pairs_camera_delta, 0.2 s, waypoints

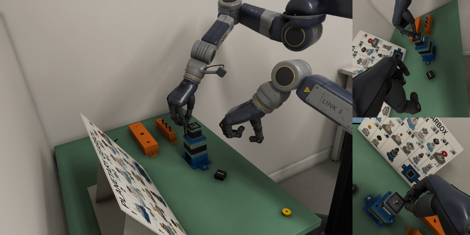R 28 15 936, 7 88 48, -75 36 -55, 0, tips 15 39 125, 24 52 125, 6 54 126, -10 40 63, -22 40 58. L 178 64 773, 9 88 47, 87 16 -47, 27, tips 16 -18 107, 16 -76 108, 6 -44 74, -10 -40 66, -22 -39 60. Base. Camera 607, -9 -88 -47

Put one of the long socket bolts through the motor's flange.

R: position x=+1 y=+0 z=+0 grip=+4 thumb thumb_x=+0 thumb_y=-3 thumb_z=+0 index index_x=+0 index_y=+4 index_z=+0 middle middle_x=+0 middle_y=+3 middle_z=+0 ring ring_x=+0 ring_y=+0 ring_z=+1 little little_x=+0 little_y=+0 little_z=+0 | L: position x=+0 y=+0 z=+0 grip=+1 thumb thumb_x=+0 thumb_y=+0 thumb_z=+0 middle middle_x=+0 middle_y=+0 middle_z=+0 ring ring_x=+0 ring_y=+0 ring_z=+0 little little_x=+0 little_y=+0 little_z=+0 | base forward=+0 left=+0 turn_left=+0.0
